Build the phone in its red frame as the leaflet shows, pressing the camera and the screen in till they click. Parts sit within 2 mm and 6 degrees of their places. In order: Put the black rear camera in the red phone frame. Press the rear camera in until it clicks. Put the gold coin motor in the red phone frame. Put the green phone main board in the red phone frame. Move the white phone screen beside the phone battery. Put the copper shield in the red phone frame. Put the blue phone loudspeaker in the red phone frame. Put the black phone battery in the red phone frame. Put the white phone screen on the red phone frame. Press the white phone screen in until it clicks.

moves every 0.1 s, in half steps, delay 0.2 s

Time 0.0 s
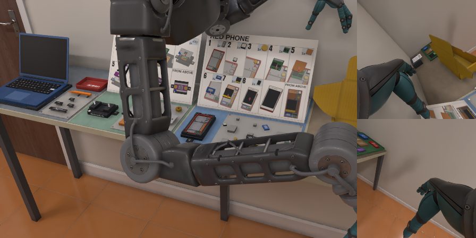C532 R578634348500600500590500457096t515488623i521606624m504606625r487607622e478611394 L619604543500600500410500543096t515512623i521394624m504394625r487393622e530604588

hold
Rm500498500
Ri498500500m500481499r500489501
Ri496500500m500456485r500458494
Ri495500500m502444462r502436467
Rm502457456r503448447
Ri498500500m502481468r502476456
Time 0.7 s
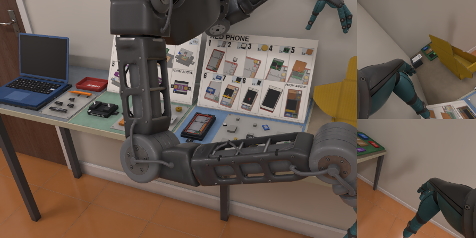C532 R578634348500600500590500457086t515488623i518605624m504574618r487579621e478611394 L619604543501600500410500543096t515512623i521394624m504394625r487393622e530604588

Rr501496478
Rm500499494r500499493
Rm500500495r500500495
R500494500 L500494500
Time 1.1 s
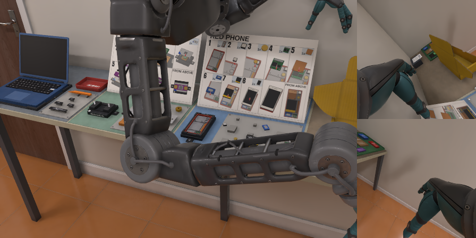C532 R578634348500600500590500457071t515488623i516605624m506544579r490540571e478611394 L619604543501600500410500543096t515512623i521394624m504394625r487393622e530604588

R500480500e500482500 L500480500e502482500
R500462500e500464500 L500462500e500464500
R500450500e500452500 L500452500e500452500
R500452500e500454500 L500452500e502454500
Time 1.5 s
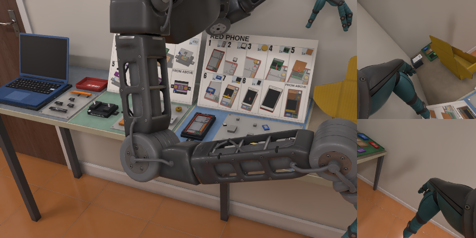C532 R578631348500600500590500457072t515488623i516605624m506544574r490540566e478610394 L619601543501600500410500543096t515512623i521394624m504394625r487393622e530604588

R500460500e500456500 L500458500e498456500
R500474500e500466502 L500472500e494466499
R500490500
hold
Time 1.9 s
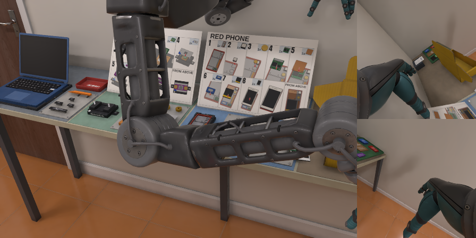C532 R578622348500600500590500457072t515488623i516605624m506544574r490540566e478601394 L619592543501600500410501543096t515512623i521394624m504394625r487393622e530594588

hold
hold
hold
R481504525501502504500t500504501i499496501 L481568492503498505500t500496501i500504501m500505500r500505500
R463510550504504511500t500512501i499489501 L462630484506496509500t500489501i500512501m500512500r500512500
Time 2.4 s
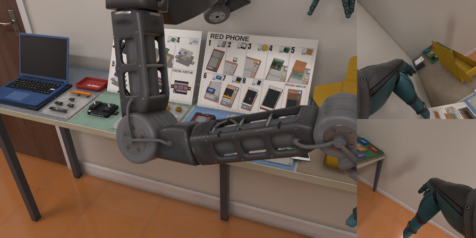C532 R578622348500600500590500457072t515488623i516605624m506544574r490540566e478599394 L619591543500600500410500543096t515512623i521394624m504394625r487393622e530592588

R447516567505506515500t500511501i500489501 L441646478507494514500i500513501m500512500r500512500
R447516569507506516500t500512499i500487496 L442614476509494514500t500487500i500512500m500512500r500512500
R448516573507508516500t500510494i500487489 L442586474509494514500t500488500i500511500m500512500r500512500
R443518576507508518500t500512487i501486483 L439572471509494516500t500487500i500511500m500512500r500512500
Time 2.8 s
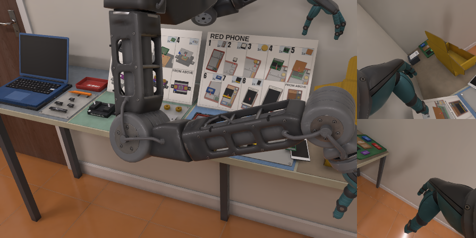C532 R571623356494600502589506455057t515498624i515595625m506544574r490540566e473600398 L612611540495600503409494541083t515503624i521405626m504404625r487403622e517592585

R439518579506508520500t500512484i501489486 L435560470509492516500t500486500i500511500m500512500r500512500
R438518583508506520500t501511488i502490493 L435554470511492517500t500488500i500511500m500512500r500512500
R437518587508508520500t501513493i501490498 L433548470511492517500t500490500i500512500m500512500r500512500
R435520589508508520500i500495500 L430542471510494519500t500491500i500512500m500512500r500512500
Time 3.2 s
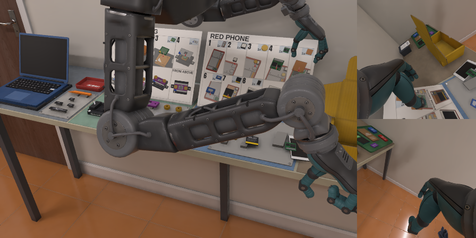C532 R560627371483598507585518451033t516512613i516578609m506544574r490540566e465602406 L600626535484598509408482536055t515488624i521419626m504418625r488418622e507591581

R433522588508508520500t501509499i500495500 L431534469510494519500t500491500i500512500m500512500r500512500e478496487
R433522588508508520500t500499499i500498499r500500499 L431530469510492519500t500490500i500506500m500505500r500505500e494492507
R433520588508508520500t500505498i502489496m500500498r500500497 L431524469510492519500t500497500i500505500m500505500r500505500e497494505
R435520589508508520500t501500500i500498500m501500500r501500500 L432518472510492519500t500496500e491500494
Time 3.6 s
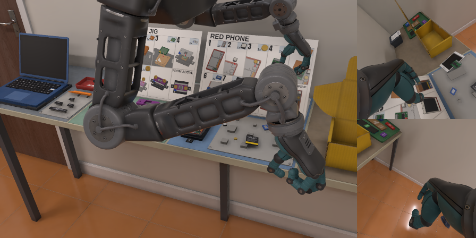C532 R546630389470595513579532448017t517525606i517570608m506544574r490540566e456602414 L585635529471595515410468529028t515476624i521433626m504433626r487433622e501591578

R435520587508508520500t501502501r500500501 L433510470508492518500t500497499i500504499m500502499r500502500e484504478
R436520583508508520500t500502500i500499501m500500501r500500501 L433508470509494516500t501483495i500510497m500505498e492504488
R438520583508508518500t501511496i502489495m500500497r500500498 L436502472511494517500t500495499i500503499m500502499e504504499
R441518580507506518500t500501500i500501500m499500500r500500501 L438500473511494517500t501489497i500506498m500504499e509504498
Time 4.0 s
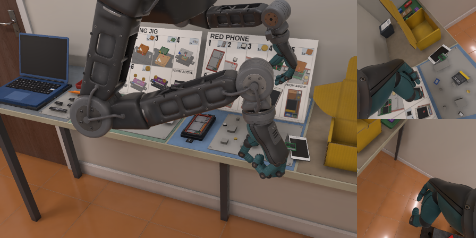C532 R532634407459589520571545445012t518527606i518565607m507544574r490540566e447599424 L571639523459589520413455521018t515470624i521438626m504438625r488437622e500590577

R444518574507506518500t500498501r500500501 L442498474509494516500t499508502i500494501m500498501e499506487
R447516571507506518500e466482524 L442500474507494516500e492506480
R449516567505506515500m500500501e468480516 L448506477507494514500i500494502e500506490
R455514558505506513500e471482502 L453512480508494512500t500503501e512506500
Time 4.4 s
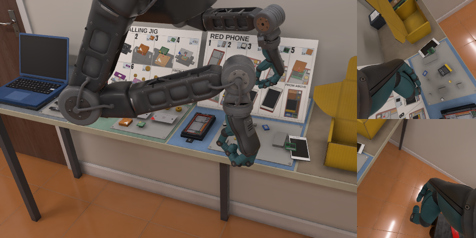C532 R519638424449582526562556444007t518531605i518563606m506543573r490540566e438595432 L558639518449582524418445514003t516460622i521444624m504441624r488437622e500591575

R472510537e482488496 L472510488504496509500e513504505
L489504494501498504500
hold
hold
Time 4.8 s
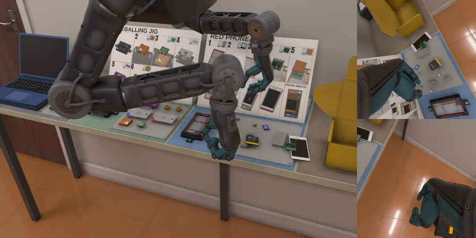C532 R510640435443576531554563444011t517528606i518566607m506543574r490540566e433592433 L548640514441577525422438508015t515468624i521438626m504438625r488437622e501592575

hold
B500500499
B500500496
B500500491
B500500485
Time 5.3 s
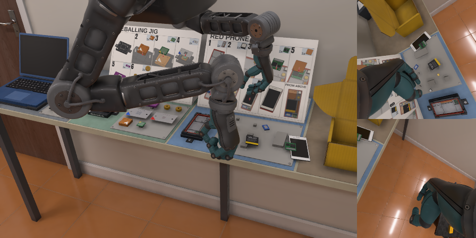C532 R510640435443576531554563444011t518528606i518566607m506543574r490540566e433592433 L548640514441576525423437508015t515468624i521438626m504438625r488437622e501592575

B500500480
B500500475
B500500470
B500500464
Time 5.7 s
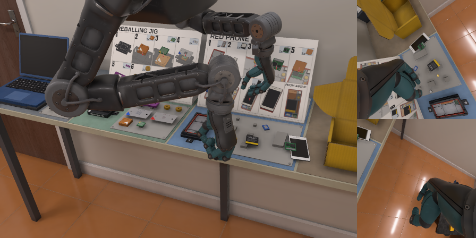C532 R508640435445576533552563442011t518528606i518566607m506543574r490540566e431592436 L549640512442576528423437511015t515468624i521438626m504438625r488437622e504592574

B500500460
B500500455
B499500451
B499500446
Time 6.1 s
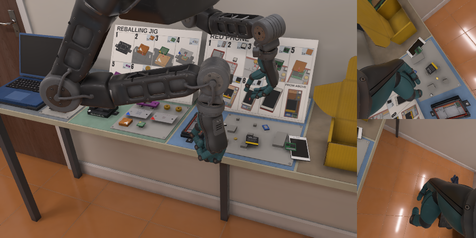C532 R502640434448576539546563437011t518528606i518566607m506543574r490540566e426592442 L551640507445576533424437518015t515468624i521438626m504438625r488437622e512592573

L500500502 B499500442
B500500438
B500500435
B500500431
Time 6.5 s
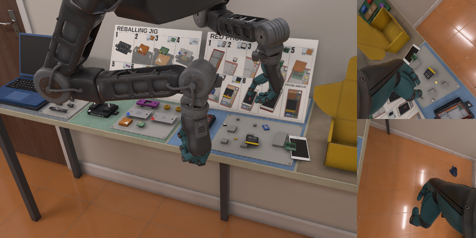C532 R494640434455576546536563431011t518528606i518566607m506543574r490540566e419592454 L552640499450576541428437529015t515468624i521438626m504438625r488437622e524592570

B499500427
B499499424
B499499421
B500500418
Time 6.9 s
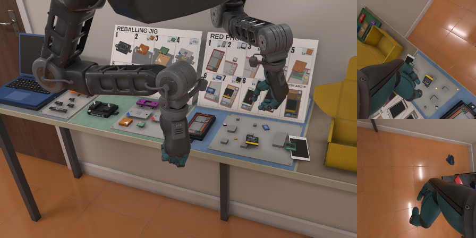C532 R483640436464576554522563426011t518528606i518566607m506543574r490540566e414592469 L553640488459576550435437543015t515468624i521438626m504438625r488437622e539592564

B500500416
B500499414
B499499412
B499500410
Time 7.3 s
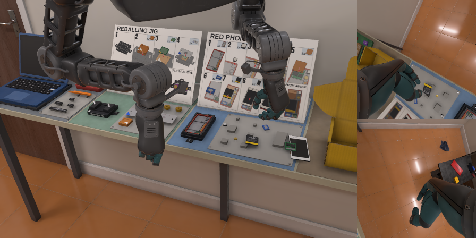C532 R470640441479576561503563422011t518528606i518566607m506543574r490540566e411592494 L551640474473576559448437558015t515468624i521438626m504438625r488437622e558592549

R502500502 B499499409
B499499408
B499499408
B500499407
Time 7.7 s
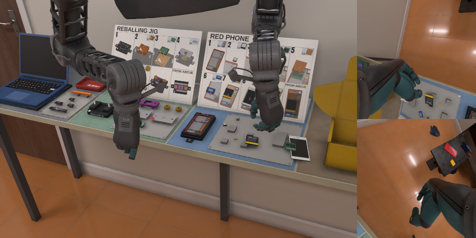C532 R459640449493576564485563424011t518528606i518566607m506543574r490540566e413592511 L546640463487576563462437568015t515468624i521438626m504438625r488437622e568592536

B500499407
B499499407
B499499408
B500499408
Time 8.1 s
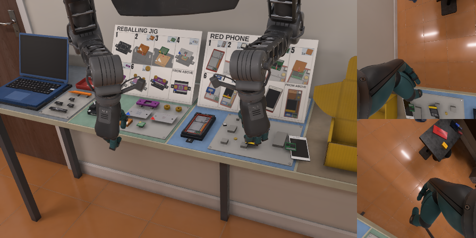C532 R449640460510576564466563430011t518528606i518566607m506543574r490540566e421592532 L536640450504576564481437576015t515468624i521438626m504438625r488437622e577592516

B500499409
B500499410
B500499412
B500499414
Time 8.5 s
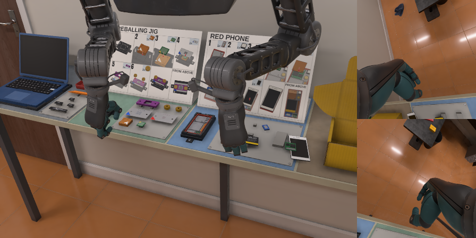C532 R443640473526576559449563441011t518528606i518566607m506543574r490540566e434592550 L524640442520576561501437578015t515468624i521438626m504438625r488437622e581592494

B500499417
B500499419
B500499422
B500499425
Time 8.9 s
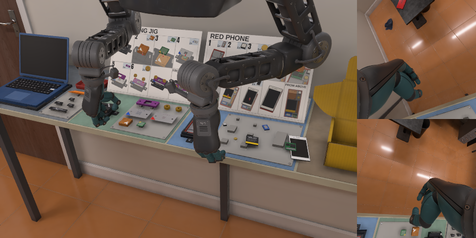C532 R440640487540576551436563455011t518528606i518566607m506543574r490540566e450592563 L511640437535576554520437575015t515468624i521438626m504438625r488437622e579592474

B500500428
B500500431
B500500435
B501499439
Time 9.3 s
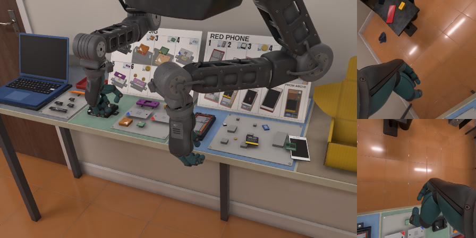C532 R440640499550576541428563470011t518528606i518566607m506543574r490540566e466592572 L499640435545576546536437569015t515468624i521438626m504438625r488437622e573592456

B501499443
B500499447
B500500452
B500500457
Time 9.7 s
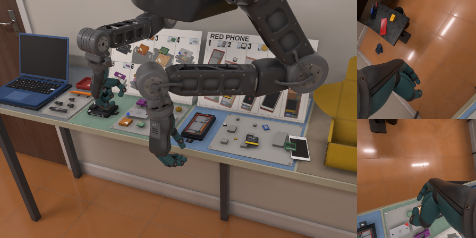C532 R442640508556576532424563483011t518528606i518566607m506543574r490540566e480592575 L488640435553576537548437562015t515468624i521438626m504438625r488437622e565592443

B500500461
B500500466
B500500471
B500500476
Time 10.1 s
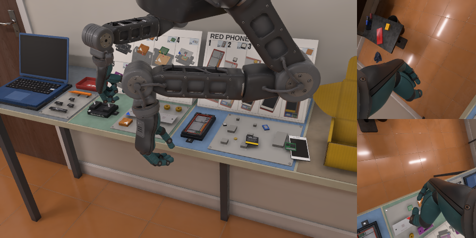C532 R445640515560576524423563493011t518528606i518566607m506543574r490540566e491592577 L481640436557576530555437555015t515468624i521438626m504438625r488437622e559592435

B500500481
B500500486
B500500492
B500500496
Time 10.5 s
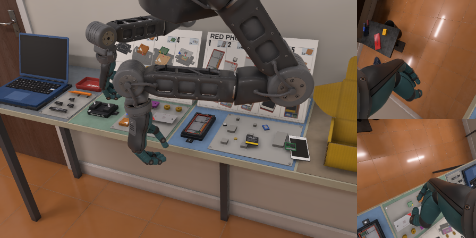C532 R446640519561576520422563499011t518528606i518566607m506543574r490540566e497592577 L478640437559576526559437551015t515468624i521438626m504438625r488437622e554592430

B500500497
B500500493
B500500488
B500500482
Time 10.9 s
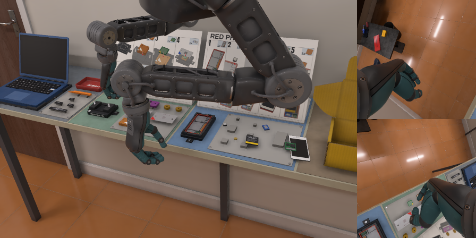C532 R447640520562576519422563500011t518528606i518566607m506543574r490540566e499592576 L477640437559576525560437550015t515468624i521438626m504438625r488437622e553592429

B500500477
B500500471
B500500466
B500500462
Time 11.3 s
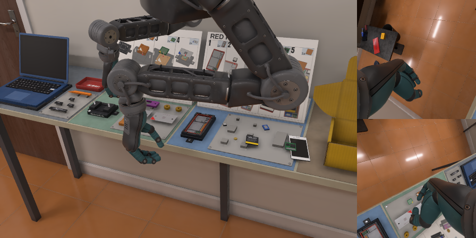C532 R448640522563576516422563503011t518528606i518566607m506543574r490540566e503592576 L474640438561576522562437547015t515468624i521438626m504438625r488437622e550592427

B501500457
B501499453
B500499448
B500500444
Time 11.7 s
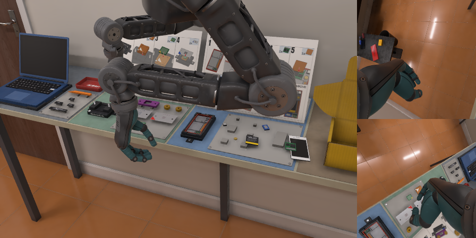C532 R452640526564576509423563512011t518528606i518566607m506543574r490540566e512592575 L469640441563576516566437540015t515468624i521438626m504438625r488437622e543592421

B500500439
B500500436
B501500432
B501500429
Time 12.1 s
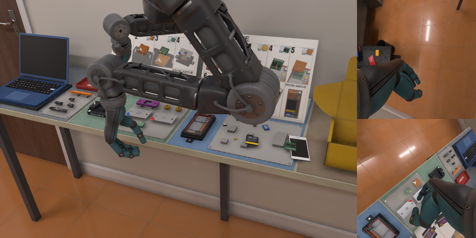C532 R458640532565576499426563523011t518528606i518566607m506543574r490540566e524592571 L461640445564576506572437530015t515468624i521438626m504438625r488437622e532592414

B501499425
B500500422
B501500419
B501500417
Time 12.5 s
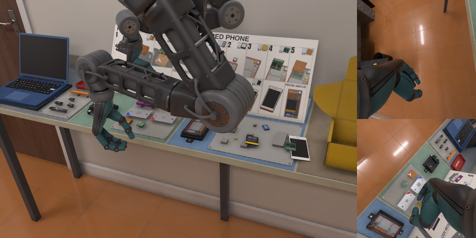C532 R466640539563576486432563538011t518528606i518566607m506543574r490540566e539592564 L452640453564576493576437515015t515468624i521438626m504438625r488437622e515592409

B501500415
B501500413
B501500411
B501500409
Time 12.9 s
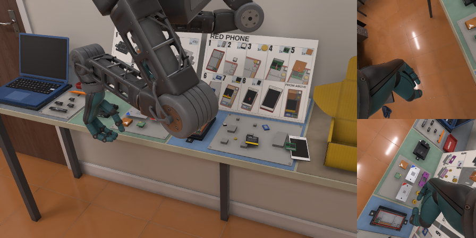C532 R478640545558576472443563552011t518528606i518566607m506543574r490540566e555592551 L444640464561576478578437497015t515468624i521438626m504438625r488437622e495592406

B501500408
B501500408
B501500407
B501500407
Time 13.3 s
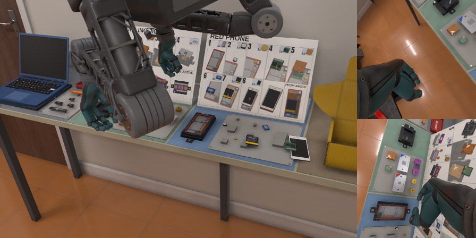C532 R492640547549576458458563565011t518528606i518566607m506543574r490540566e568592534 L439640477553576463574437477015t515468624i521438626m504438625r488437622e473592409

B501500407
B501500408
B501501408
B501501409
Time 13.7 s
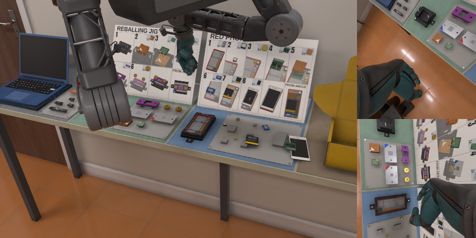C532 R506640546537576447476563574011t518528606i518566607m506543574r490540566e576592514 L437640492542576451566437458015t515468624i521438626m504438625r488437622e452592417

B501501410
B501500412
B501500414
B500501416
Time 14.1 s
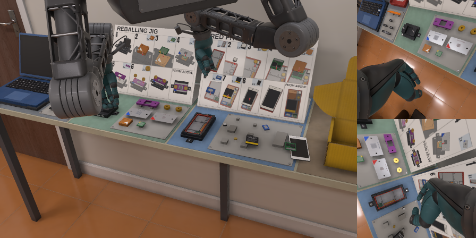C532 R519640541522576439496563578011t518528606i518566607m506543574r490540566e578592492 L438640507528576442553437443015t515468624i521438626m504438625r488437622e434592430

B500501418
B501500421
B501500424
B500501427
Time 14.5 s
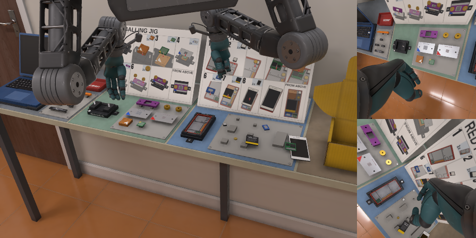C532 R529640533507576436515563576011t518528606i518566607m506543574r490540566e575592471 L443640519513576437538437432015t515468624i521438626m504438625r488437622e420592446

B500501431
B500501435
B500500438
B500500442
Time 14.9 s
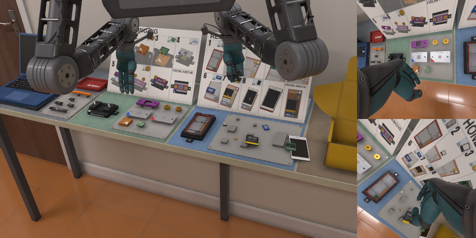C532 R537640524493576436530563572011t518528606i518566607m506543574r490540566e569592455 L450640529500576435523437426015t515468624i521438626m504438625r488437622e412592462

B500500446
B500501451
B500501455
B500500460
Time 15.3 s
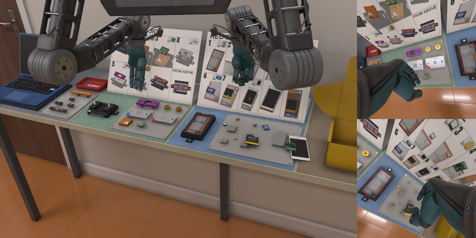C532 R542640517483576438542563566011t518528606i518566607m506543574r490540566e562592442 L456640536489576436510437423015t515468624i521438626m504438625r488437622e408592476

B500500465
B500500470
B500500475
B500500480
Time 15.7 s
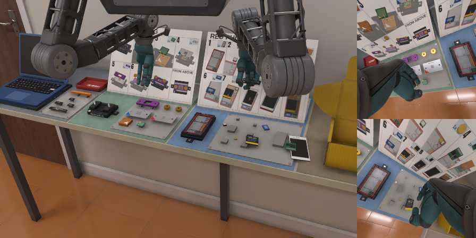C532 R544640511476576440549563560011t518528606i518566607m506543574r490540566e555592435 L462640540482576438501437422015t515468624i521438626m504438625r488437622e407592486

B500500485
B500500491
B500500496
hold
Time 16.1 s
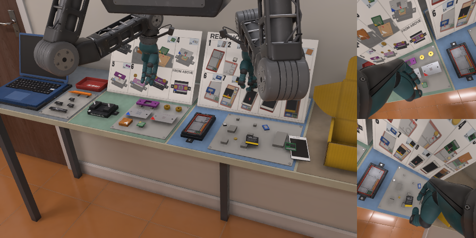C532 R545640508472576442553563557011t518528606i518566607m506543574r490540566e552592431 L465640541478576439496437422015t515468624i521438626m504438625r488437622e406592491

hold
hold
R500508500e500508500 L500510500e500510500
R500524500e500524500 L500524500e500526500
R500542500e500540500 L500540500e500540500
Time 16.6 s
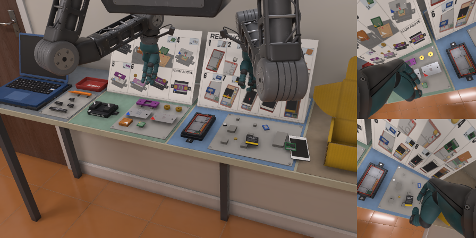C532 R545640507472576442553563557011t518528606i518566607m506543574r490540566e551592431 L465640542478576440496437422015t515468624i521438626m504438625r488437622e406592491

R500550500e500544500 L500548500e500546500
R500548500e500544500 L500548500e500544500
R500538500e500544500 L500540500e500544500
R500522500e500530500 L500522500e500530500
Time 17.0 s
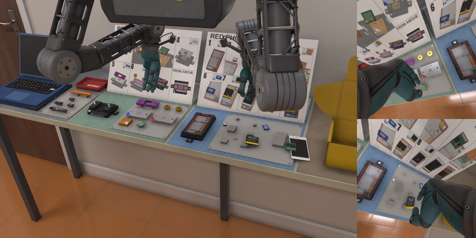C532 R545649507472576442553563557011t518528606i518566607m506543574r490540566e551598431 L465649542478576439496437422015t515468624i521438626m504438625r488437622e406598491

hold
hold
hold
hold
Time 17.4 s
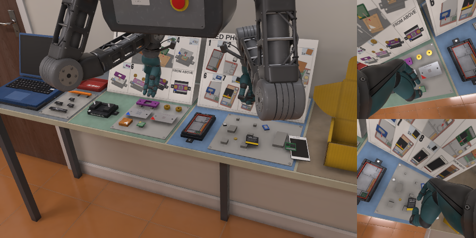C532 R545653507472576442553563557011t518528606i518566607m506543574r490540566e551605431 L465653542478576439496437422015t515468624i521438626m504438625r488437622e406605491

R501504506515494495500
R501510515533486488500
R499518516546482485500
R498520518553480482500
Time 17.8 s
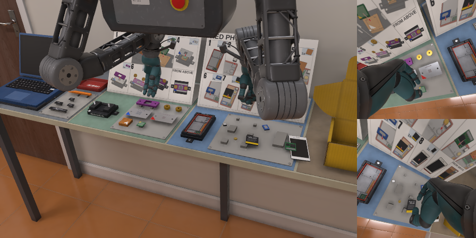C532 R545653509475581447553558562011t518528606i518566607m506543574r490540566e552604429 L465653542478576440496437422015t515468624i521438626m504438625r488437622e406604491

R498512520555478483500
R498504520555478483500
R498498518550480484500
R497498516544482487500
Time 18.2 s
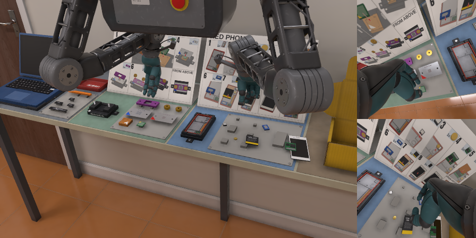C532 R546657514491597475547526584011t517528606i518566607m506543574r490540566e559593418 L465653542478576439496437422015t515468624i521438626m504438625r488437622e406604491

R498498510528488492500
hold
hold
hold
